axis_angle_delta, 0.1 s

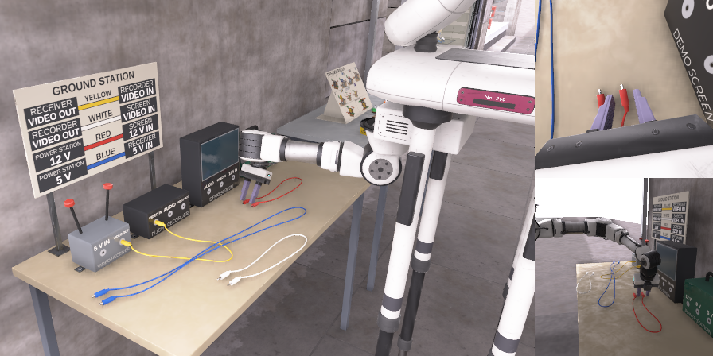R 750 -119 15, 4 50 -87, 100 -9 0, 33. Base. Camera -102 1159 785, 47 -78 -41, -85 -52 2

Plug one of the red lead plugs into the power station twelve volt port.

position: 0.0 0.1 -0.4; rotation: -0.05 1.00 0.02 0.3; gripper: 0.0
base: 0.0 0.0 0.0
